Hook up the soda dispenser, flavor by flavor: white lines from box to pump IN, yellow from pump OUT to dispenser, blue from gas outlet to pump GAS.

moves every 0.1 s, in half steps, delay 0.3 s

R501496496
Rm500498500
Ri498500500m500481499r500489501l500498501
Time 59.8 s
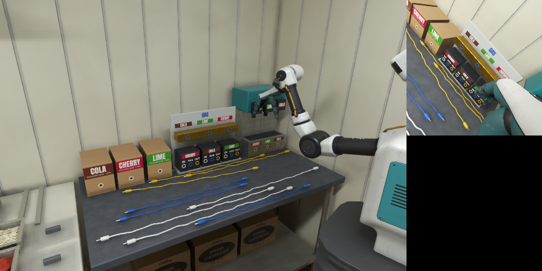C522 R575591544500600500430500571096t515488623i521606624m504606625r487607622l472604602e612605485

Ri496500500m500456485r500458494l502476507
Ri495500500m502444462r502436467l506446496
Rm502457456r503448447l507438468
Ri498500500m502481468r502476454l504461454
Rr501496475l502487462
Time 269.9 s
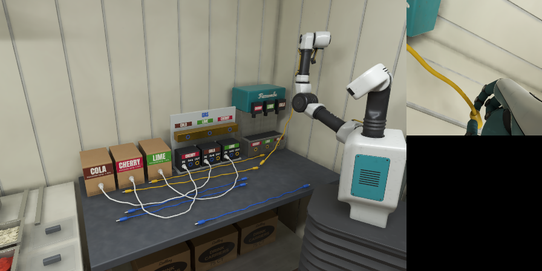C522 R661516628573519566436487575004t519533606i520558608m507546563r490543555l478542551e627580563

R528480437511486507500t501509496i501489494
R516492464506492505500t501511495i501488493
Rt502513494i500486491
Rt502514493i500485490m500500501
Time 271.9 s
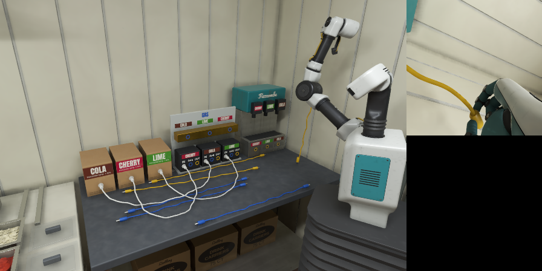C522 R669502610561516578426476563005t519533607i519559608m506545562r490543555l478542551e627566557

hold
hold
hold
hold
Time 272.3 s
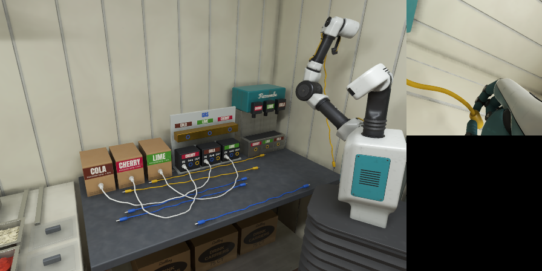C522 R669502610561516578426476563005t519533607i519559608m506545562r490543555l478542551e627566557

hold
hold
hold
hold
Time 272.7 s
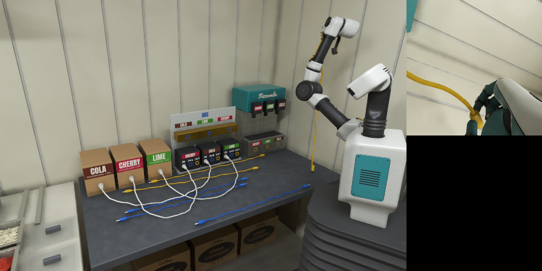C522 R669502610561516578426476563005t519533607i519559608m506545562r490543555l478542551e627566557

hold
hold
hold
hold
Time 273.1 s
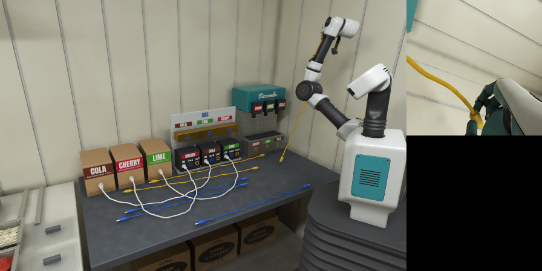C522 R669502610561516578426476563005t519533607i519559608m506545562r490543555l478542551e627566557

hold
hold
hold
hold
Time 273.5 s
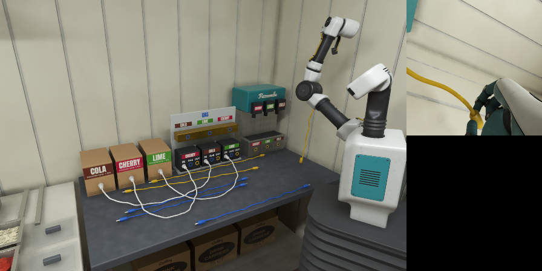C522 R669502610561516578426476563005t519533607i519559608m506545562r490543555l478542551e627566557

hold
hold
hold
hold
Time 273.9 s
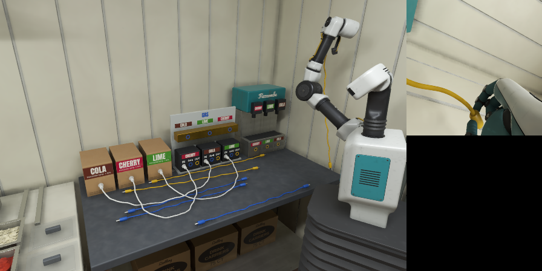C522 R669502610561516578426476563005t519533607i519559608m506545562r490543555l478542551e627566557

hold
hold
hold
hold
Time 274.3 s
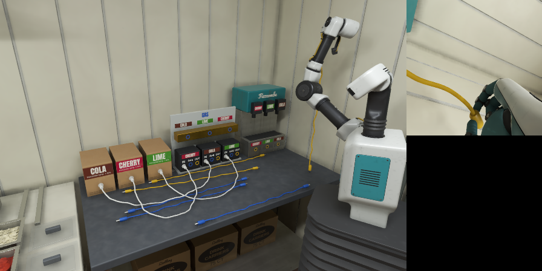C522 R669502610561516578426476563005t519533607i519559608m506545562r490543555l478542551e627566557

hold
hold
hold
hold
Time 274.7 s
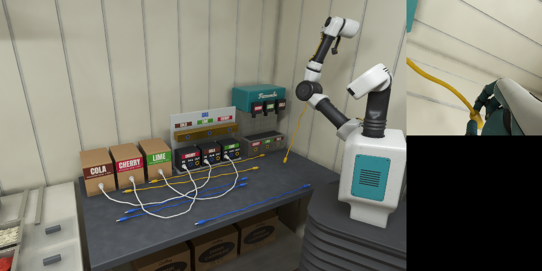C522 R669502610561516578426476563005t519533607i519559608m506545562r490543555l478542551e627566557

hold
hold
hold
hold
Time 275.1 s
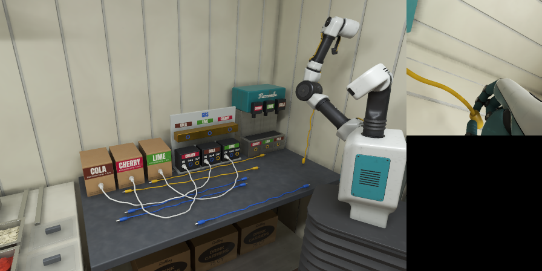C522 R669502610561516578426476563005t519533607i519559608m506545562r490543555l478542551e627566557

hold
hold
hold
hold
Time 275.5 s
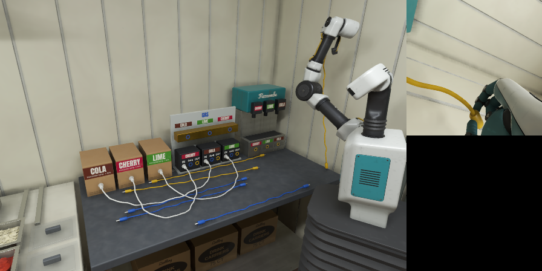C522 R669502610561516578426476563005t519533607i519559608m506545562r490543555l478542551e627566557

hold
hold
hold
hold
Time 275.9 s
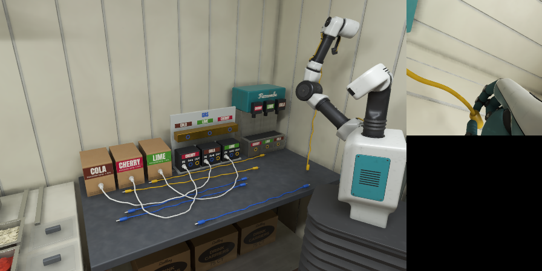C522 R669502610561516578426476563005t519533607i519559608m506545562r490543555l478542551e627566557

hold
hold
hold
hold
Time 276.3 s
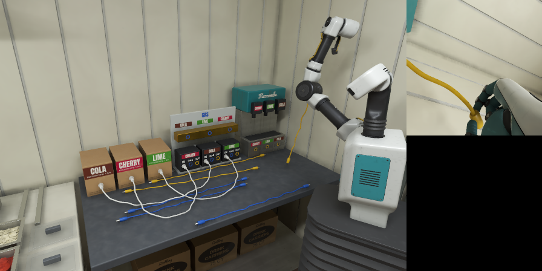C522 R669502610561516578426476563005t519533607i519559608m506545562r490543555l478542551e627566557

hold
hold
hold
hold
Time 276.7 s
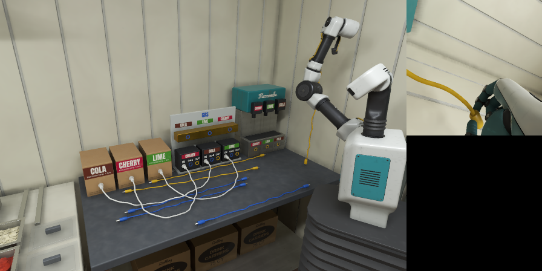C522 R669502610561516578426476563005t519533607i519559608m506545562r490543555l478542551e627566557

hold
hold
hold
hold
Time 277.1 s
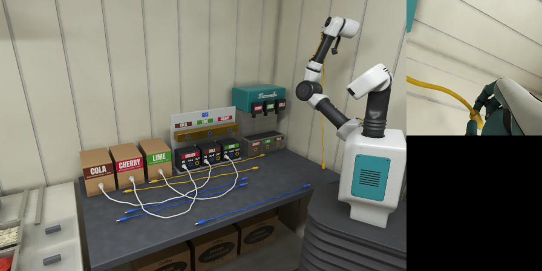C522 R669502610561516578426476563005t519533607i519559608m506545562r490543555l478542551e627566557

hold
hold
hold
hold
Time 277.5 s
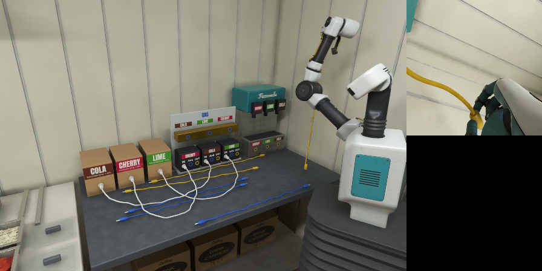C522 R669502610561516578426476563005t519533607i519559608m506545562r490543555l478542551e627566557

hold
hold
hold
hold
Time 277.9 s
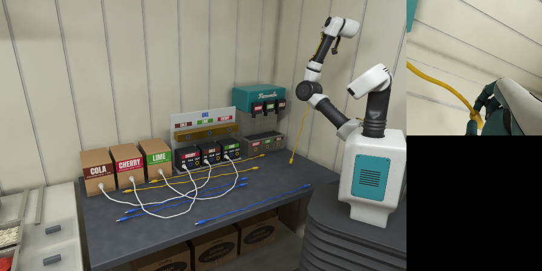C522 R669502610561516578426476563005t519533607i519559608m506545562r490543555l478542551e627566557

hold
hold
hold
hold
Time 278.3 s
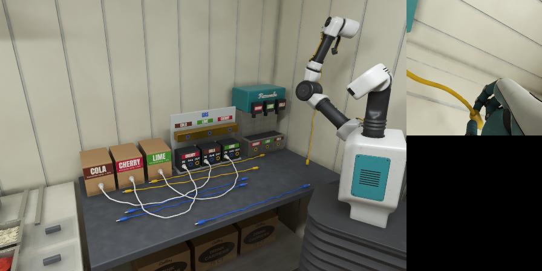C522 R669502610561516578426476563005t519533607i519559608m506545562r490543555l478542551e627566557

hold
hold
hold
hold
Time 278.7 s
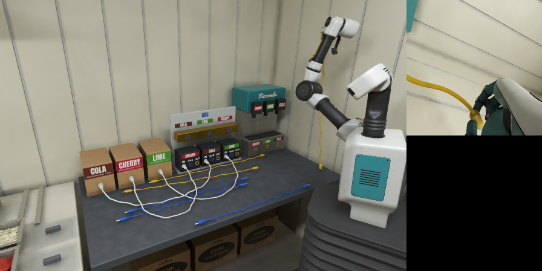C522 R669502610561516578426476563005t519533607i519559608m506545562r490543555l478542551e627566557

hold
hold
hold
hold
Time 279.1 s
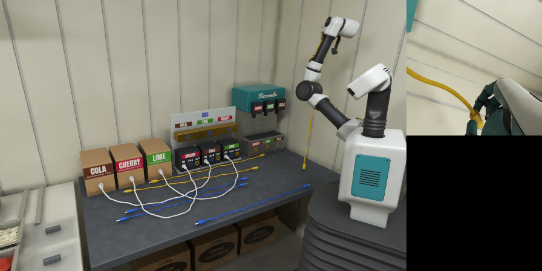C522 R669502610561516578426476563005t519533607i519559608m506545562r490543555l478542551e627566557

hold
hold
hold
hold
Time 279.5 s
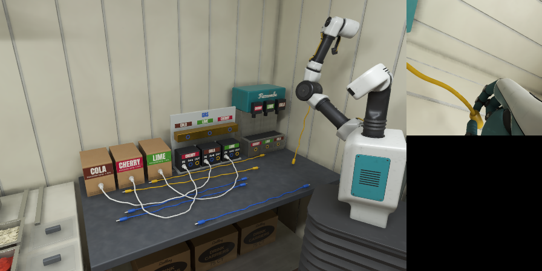C522 R669502610561516578426476563005t519533607i519559608m506545562r490543555l478542551e627566557

hold
hold
hold
hold
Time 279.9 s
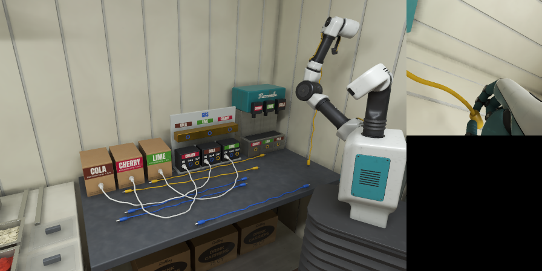C522 R669502610561516578426476563005t519533607i519559608m506545562r490543555l478542551e627566557

hold
hold
hold
hold
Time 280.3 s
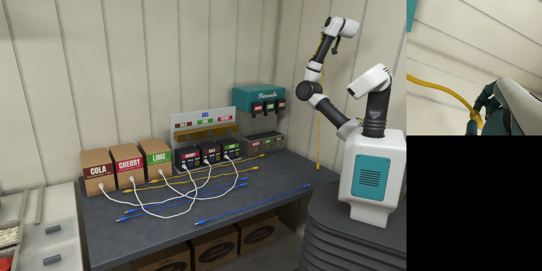C522 R669502610561516578426476563005t519533607i519559608m506545562r490543555l478542551e627566557

hold
hold
hold
hold
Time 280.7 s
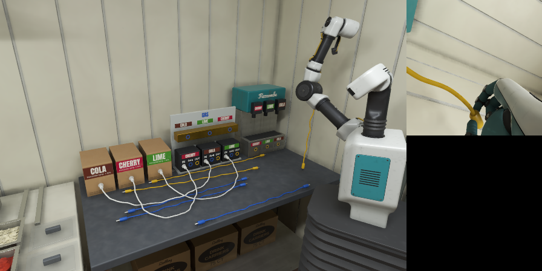C522 R669502610561516578426476563005t519533607i519559608m506545562r490543555l478542551e627566557

hold
hold
hold
hold
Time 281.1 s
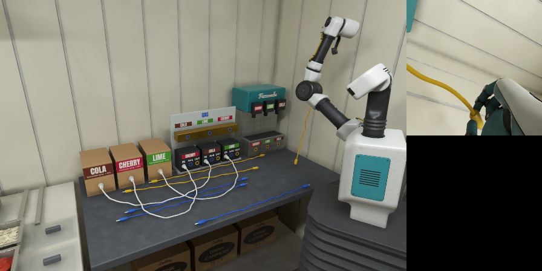C522 R669502610561516578426476563005t519533607i519559608m506545562r490543555l478542551e627566557

hold
hold
hold
hold
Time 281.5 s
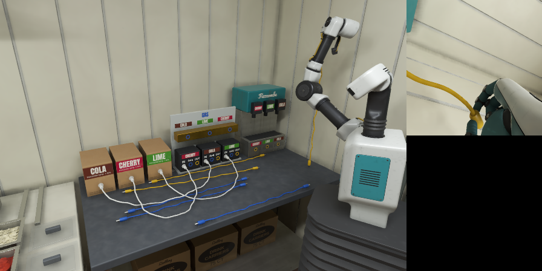C522 R669502610561516578426476563005t519533607i519559608m506545562r490543555l478542551e627566557

R481514493499500503500
R458534494
R431554493
R417562489t500509495m501500500
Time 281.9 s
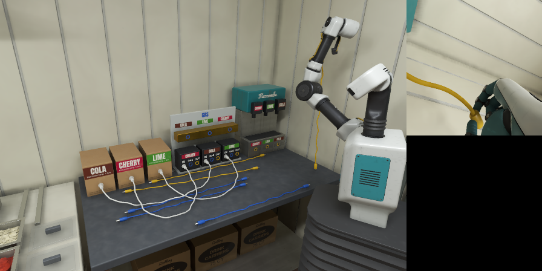C522 R669502610561516578426476563005t519533607i519559608m506545562r490543555l478542551e627566557

R409564483501498502500t500511494i501490494
R407560477499496504500t500512493i501488493
R408556475500494506500t501513493i502486492
R407554471500494506500t501515492i503485491
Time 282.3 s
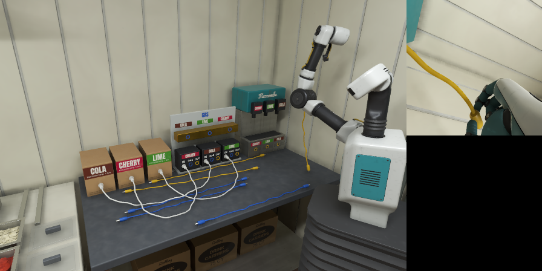C522 R658512609561516578426475563005t519533607i519559608m506545562r490543555l478542551e621578558

R404554470501494504500t501513494i503486492
R404552468501494504500t501511495i500488493
R404554470502492506500t501506498i500492496
R406556469500492506500
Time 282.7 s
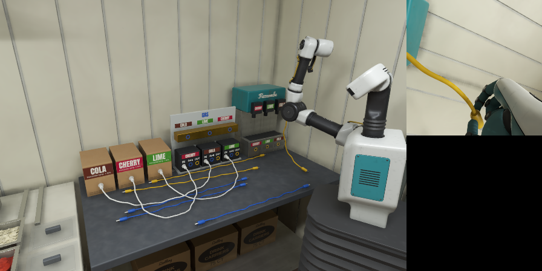C522 R639524605558518580425472560004t518534605i520558608m507546562r490543555l478542551e610592554

R409562470499490504500
R413566471497488503500
R418570472492484502500
R423572474486480502500
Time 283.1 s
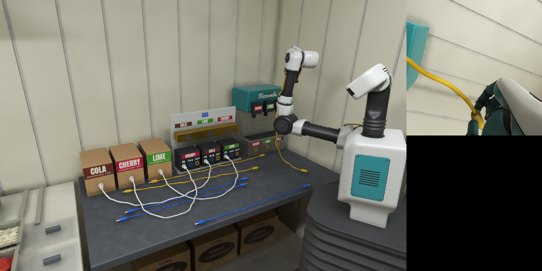C522 R620536600553519583423469556004t517534606i518559608m507546562r490543555l478542551e600605545

R427576475484474501500
R432580478482472502500t502508497i502491495
R435584479482472502500t502507497
R435584479482472502500t501509496i502490494
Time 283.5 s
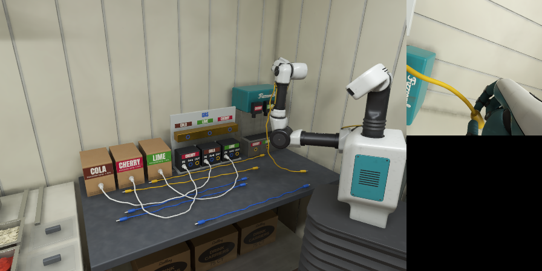C522 R602550595544524587418471549004t517533606i518559608m507546562r490543555l478542551e594618534

R435586479481470500500t500507497i501491495
R437586480479470500500t501508496
R437588480479470500500i502491495
R440586481480472502500
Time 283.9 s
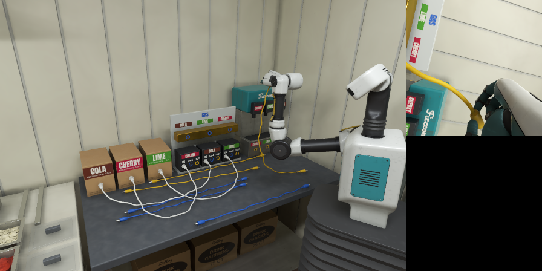C522 R588568592526535590410475536004t518533606i519559608m507546562r490543555l478542551e593628527

R437586480482472502500t501507497i502492496
R437586480482472502500
R436588483482470502500t500507497
R438588484482470502500t500508497i501491495
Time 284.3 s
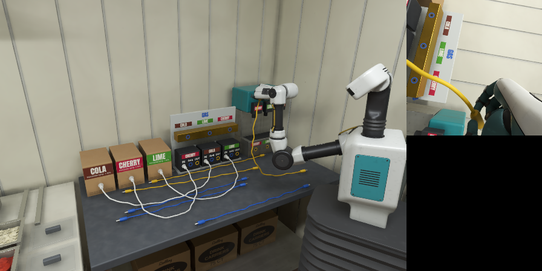C522 R575586589508547588404479520004t518533606i518559608m507546562r490543555l478542551e595639522

R440590490481472500500t501510496i501489494
R443592493481472500500t501511495i501488493
R445594499483472499500t502513494i503486492
R449596504486474496500t502515493i503485491
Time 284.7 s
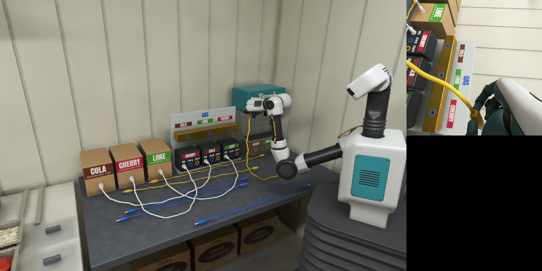C522 R561604585491557581402480504004t518533606i519559608m507546562r490543555l478542551e601650519

R453598511491476492500t502516492i504484490
R457600516495478491500
R462602520496478489500
R466602524498478488500
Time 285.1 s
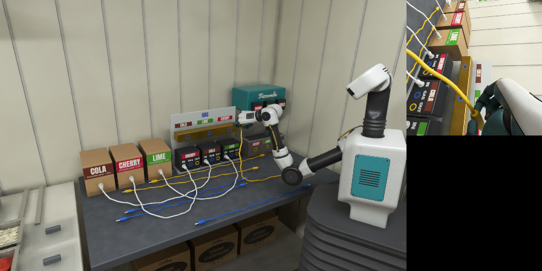C522 R550624585479567571403481489004t518533606i518558608m507546562r490543555l478542551e609659521

R467602527498478488500
R467602529498478488500
R465602530498478488500
R468602531498480488500
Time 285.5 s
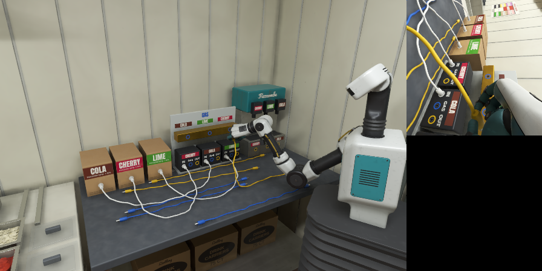C522 R541645589474571566404488474003t518534606i518558608m507546562r490543555l478542551e617664525

R469596533499482490500
R470590537499484492500
R473572534501488496500
R482548529
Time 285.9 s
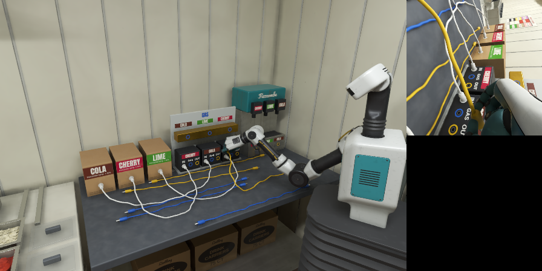C522 R534666595471574560408496461003t518534606i518558608m507546562r490543555l478542551e620664529

R490522516
R495504506
Rt501511495i503487492
Rt501506498i502491495
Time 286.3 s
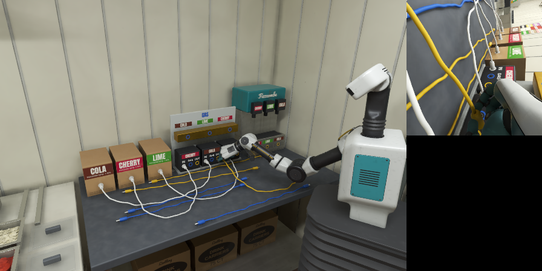C522 R529682602470576557411499454003t518534606i518558608m507546562r490543555l478542551e619660534

Ri502492496
R501496497
hold
R500496500
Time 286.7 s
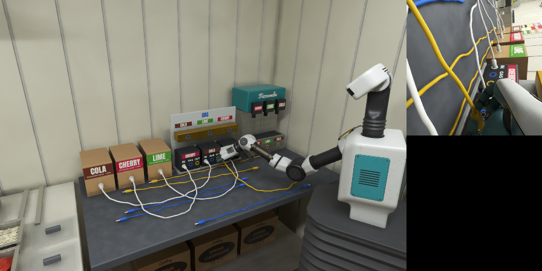C522 R528683603469576558411499454004t518534606i518558608m507546562r490543555l478542551e619659534

hold
hold
hold
hold
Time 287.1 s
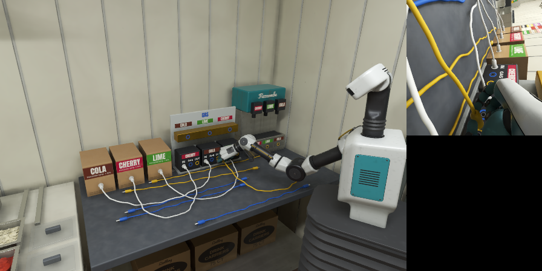C522 R528683603469576558411499454004t518533606i519558608m507546562r490543555l478542551e619659534

R500498500
R499500504499500498500
R500500506
R500500506
R500498506
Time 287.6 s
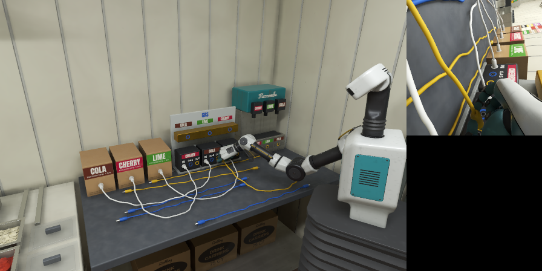C522 R528683604469576558411499454004t518533606i519558608m507546562r490543555l478542551e618659534

R498500507500500500500
R500500506497500499500
R500500506
R500500506
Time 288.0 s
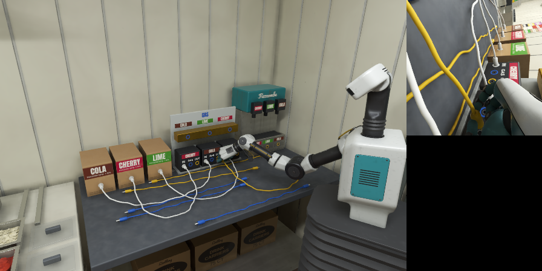C522 R528684605470576557411500454004t518533606i519558608m507546562r490543555l478542551e618657536

R500500506
R497498505
R497496505
R495496506
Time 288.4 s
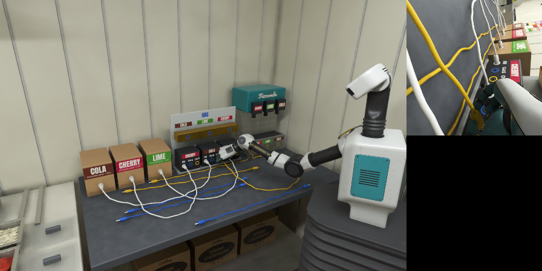C522 R528685607470577556411500454004t518533606i519558608m507546562r490543555l478542551e617656537

R495496506
R495492506
R497492505
R498494507
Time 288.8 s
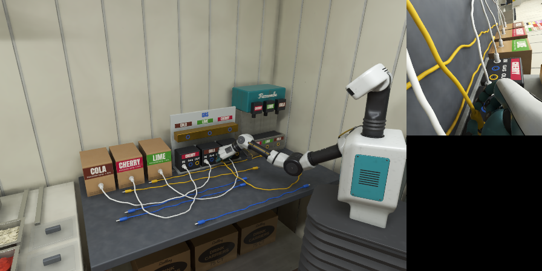C522 R527685609470577556411500454004t518533606i519558608m507546562r490543555l478542551e616654538

R496494508
R495494510t501508496i501490494
R495494510t500510495i501488493
R498496507t501512494i502487492
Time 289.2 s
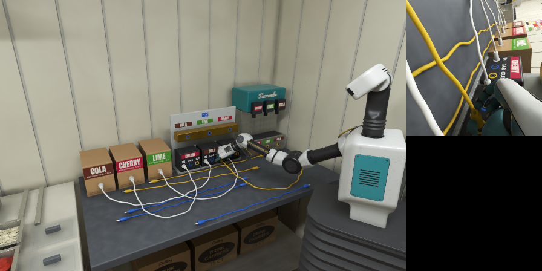C522 R526685610470577556411500454004t518533606i519558608m507546562r490543555l478542551e615652539

Rt501513494i503486492
R503494497t501515493i503484490
R504494499
Ri503484490
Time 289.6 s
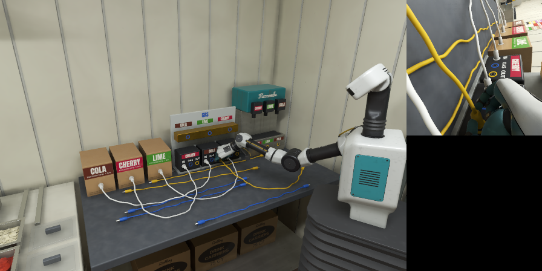C522 R525685611470577556412500453004t519533606i518558607m507546562r490543555l478542551e614649540

hold
hold
hold
hold
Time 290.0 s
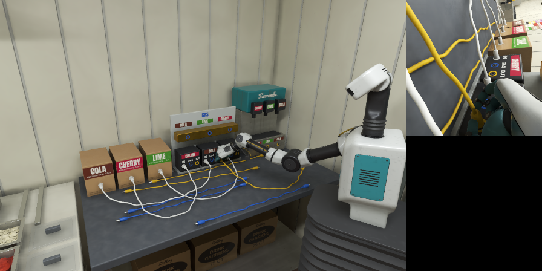C522 R525685612470577556411500454003t518534606i520558607m507546562r490543555l478542551e614650540

hold
R501492504509500503500
R499492509518500509500
R497492511525500513500
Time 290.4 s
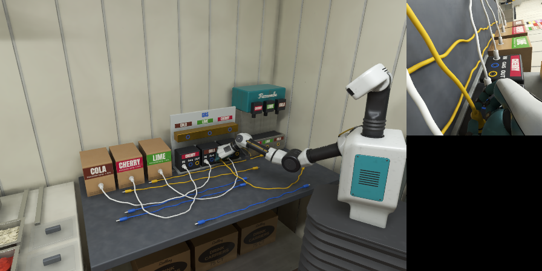C522 R525685611470577556411500454003t518534606i519558608m507546562r490543555l478542551e614650540

R497492516525502513500
R495490518518502509500
R496490520
R497488518
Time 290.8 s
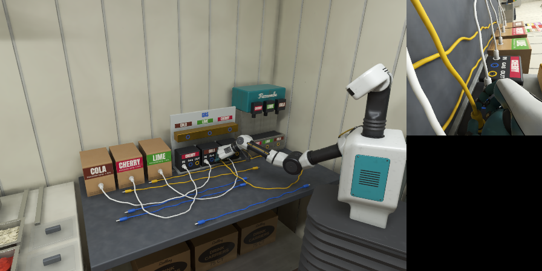C522 R525685612467571562412500453003t518534605i519558607m507546562r490543555l478542551e616653538

hold
Rt500512496
hold
hold
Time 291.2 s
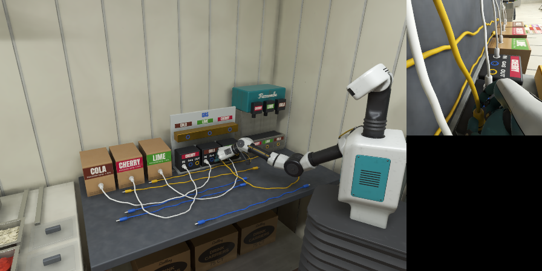C522 R524685614465565567411500453000t519536604i519557607m507546562r490543555l478542551e616655537

R501486502
R503486497t500509497i501488493
Rt500503499i500495498
Rt500499500i499501500
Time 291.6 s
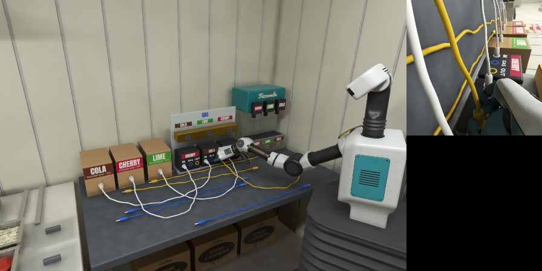C522 R524685614465565567411500454000t519536604i519557607m507546562r490543555l478542551e616654538

Rt500497500i495504500
Rt500495500i499504499
Rt499493501i498506499m500499505r500498504l500498504
Rt498494502i497506499m500499506r501496505l500499503
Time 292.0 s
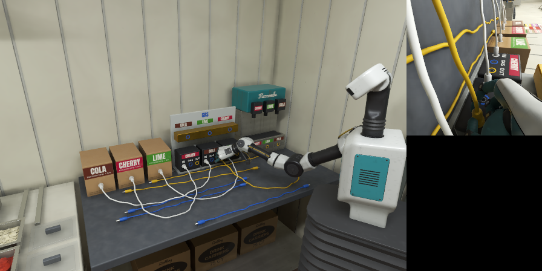C522 R525685614465565568411500454002t519535605i521559608m507546562r490543555l478542551e617655537

Rt498498501i497505499m500498508r500499505l501498506
R503494495t498498501i498501500m499499507r500499503
R507480487l500500503
R515460481500504500500t499498501i500498501m500500503r500500502l500500502
